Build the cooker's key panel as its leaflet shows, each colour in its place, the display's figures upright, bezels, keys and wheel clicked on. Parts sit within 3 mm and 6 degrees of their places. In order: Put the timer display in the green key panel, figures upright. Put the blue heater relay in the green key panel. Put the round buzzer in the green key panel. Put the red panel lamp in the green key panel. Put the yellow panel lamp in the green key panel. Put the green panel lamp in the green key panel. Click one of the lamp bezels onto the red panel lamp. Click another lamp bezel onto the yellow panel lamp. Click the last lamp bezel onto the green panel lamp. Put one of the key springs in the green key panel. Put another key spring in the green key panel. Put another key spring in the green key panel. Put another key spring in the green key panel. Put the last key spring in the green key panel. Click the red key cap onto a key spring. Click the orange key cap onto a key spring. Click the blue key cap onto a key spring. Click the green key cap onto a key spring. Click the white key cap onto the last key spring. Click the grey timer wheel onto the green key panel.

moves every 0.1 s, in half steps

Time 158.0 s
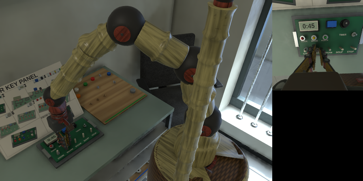C539 R427722429500600500570500571011e497575416

R503516500
R503506500500500500509
R504500499
hold
hold
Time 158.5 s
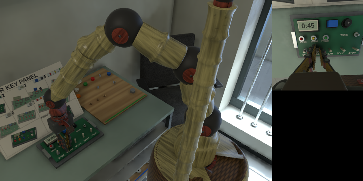C539 R427725429500600500570500571012e495577416

hold
hold
hold
R501488502
R501478502
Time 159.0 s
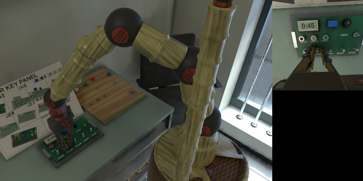C539 R426724429500600500570500571020e495577416

R503468500
R504464502500500500505
R510466513
R517474529
R526484551
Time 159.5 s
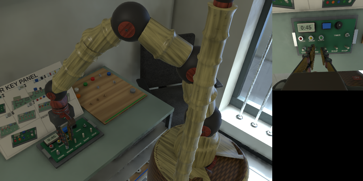C539 R429717433500600500570500572020e500573417

R535490569
R541496584
R542496594
R540496598
R538496599
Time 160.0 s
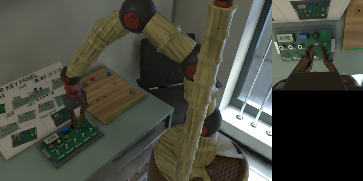C539 R438717455500600499570501571025e505571427

R535498599
R534498600
R529496601
R525496602
R522496601
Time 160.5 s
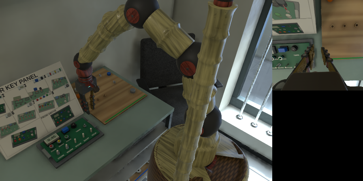C539 R446717484500600499570501571025e508574440

R520498603
R516496603501500502500
R513496603
R510496606
R509498604
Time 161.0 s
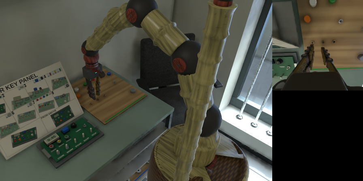C539 R449717509500600499570501571025e509580454

R504498605
R502500602
R499506594
R499512584
R497514568
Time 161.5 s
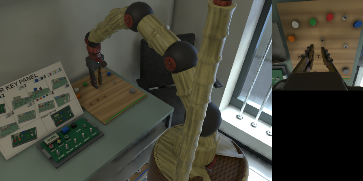C539 R449719538500600499570501571025e507591469

R497512552
R499508531
R500502520
hold
hold
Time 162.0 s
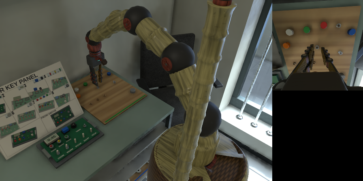C539 R449721545500600499570501571025e506597474

hold
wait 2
R500496497
hold
hold
R502498499
